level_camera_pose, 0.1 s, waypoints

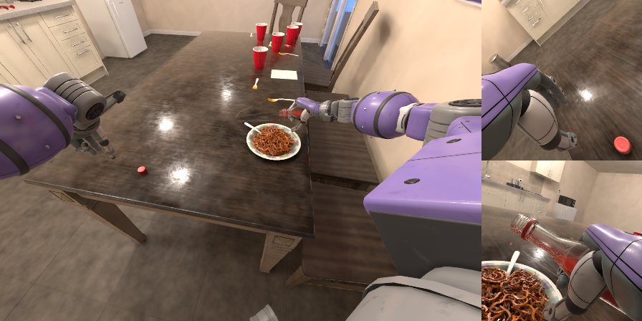R 190 432 602, -51 84 19, -43 -44 79, 11, tips 13 0 124, 19 29 100, 6 23 79, -7 22 77. L -400 372 360, 0 100 0, 93 0 -36, 47, tips 15 -16 125, 24 -77 125, 6 -78 126, -10 -41 66. Camera 506, 0 75 66, 100 0 0
R548608400449584519457456579011t500500500i500500500m500500500r500500500 L400593340500600500593500464047t500500500i500500500m500500500r500500500

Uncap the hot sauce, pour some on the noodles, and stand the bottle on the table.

R542606398433574509466458584008t499502501i500499499m500500494r501499491 L400593340500600500593500464046
